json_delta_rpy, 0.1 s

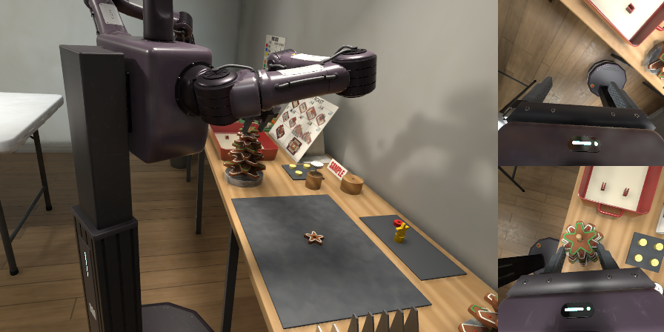R 431 15 210, 7 46 -88, 99 -15 0, 60. L 384 403 255, 0 0 -100, 5 -100 0, 110. Base. Camera -368 -758 555, 66 64 -40, 72 -68 10

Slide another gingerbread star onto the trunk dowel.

{"right": {"grip": 0.57}}
